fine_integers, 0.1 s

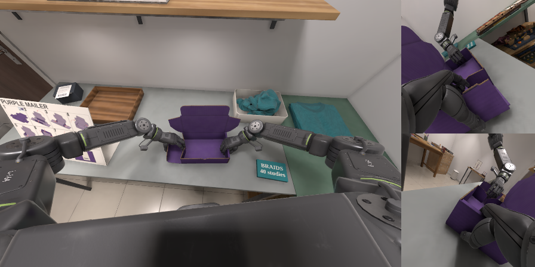R 393 -170 16, -18 18 -97, 2 98 18, 3, tips 14 33 103, 15 49 104, 3 49 103, -10 48 102, -25 51 92. L 429 94 47, -14 -13 -98, 0 99 -13, 73, tips 12 6 104, 17 -79 106, 3 -80 105, -10 -77 103, -23 -79 90. Base. Head -6 57. Camera 121 -5 663, 54 -5 -84, -10 -100 0
39344,-16960,1633,-89,-29505,-2715,326,1438,3340,10263,1451,4926,10426,322,4924,10310,-1042,4842,10159,-2533,5086,9212,42893,9374,4690,-174,-29932,1932,7257,1183,584,10426,1707,-7875,10649,340,-7991,10510,-1027,-7699,10266,-2333,-7851,9019,0,0,0,-982,10016

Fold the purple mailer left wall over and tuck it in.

39245,-17009,1116,-184,-29295,-2798,0,1613,5853,8867,1692,3030,9523,364,4331,10017,-1003,4536,10048,-2471,5078,9210,42873,8490,5262,33,-29986,-1021,5711,1287,-387,10595,1754,-7982,10590,336,-8000,10510,-1030,-7726,10262,-2344,-7903,9018,2,-2,0,-981,10013
